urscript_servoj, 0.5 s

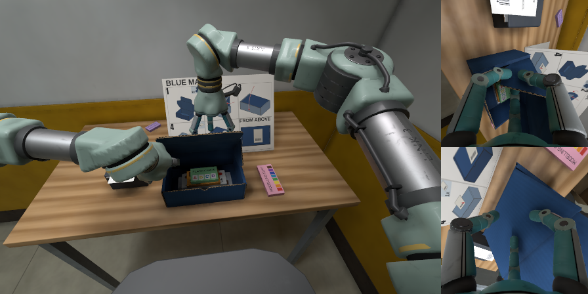R joints 104 12 -96 74 -112 112 24, 557 -38 967, 0 0 -100, -100 -1 0, 59, tips 0 -38 147, 33 18 146, -32 18 146. L joints 97 33 -97 133 -162 111 94, 494 113 923, 62 0 -79, 69 48 54, 14, tips 0 15 145, 14 -6 146, -14 -7 145. Torso joints 280. Base. Camera 110 -9 1322, 74 -9 -67, -12 -99 0
servoj([1.8214, 0.2178, -1.6716, 1.2945, -1.9620, 1.9483, 0.4193]) # right
rq_move(149) # right
set_thumb([0.000, -0.038, 0.147]) # right
set_index([0.033, 0.018, 0.146]) # right
set_middle([-0.032, 0.018, 0.146]) # right
servoj([1.6884, 0.5756, -1.6886, 2.3264, -2.8232, 1.9396, 1.6459]) # left
rq_move(229) # left
set_thumb([0.000, 0.015, 0.145]) # left
set_index([0.014, -0.006, 0.146]) # left
set_middle([-0.014, -0.007, 0.145]) # left
set_torso([0.280])
set_base([0.000, 0.000, 0.0000])

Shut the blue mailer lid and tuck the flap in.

servoj([1.8211, 0.2187, -1.6713, 1.2966, -1.9620, 1.9483, 0.4207]) # right
rq_move(148) # right
set_index([0.032, 0.019, 0.146]) # right
set_middle([-0.033, 0.020, 0.147]) # right
servoj([1.7105, 0.5799, -1.6617, 2.3698, -2.7579, 1.9789, 1.6471]) # left
rq_move(211) # left
set_thumb([0.000, 0.021, 0.146]) # left
set_index([0.018, -0.010, 0.146]) # left
set_middle([-0.018, -0.010, 0.146]) # left
set_base([0.000, 0.000, -0.0003])
